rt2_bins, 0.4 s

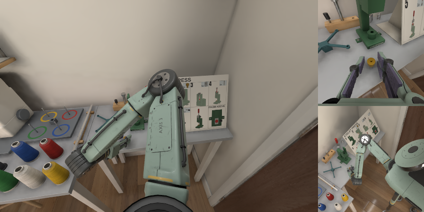R 617 169 36, 76 -31 -57, -38 -92 0, 34. Base. Camera 240 -1 583, 75 -1 -66, -1 -100 0

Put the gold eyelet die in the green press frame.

0 126 129 126 111 83 129 182 128 128 128
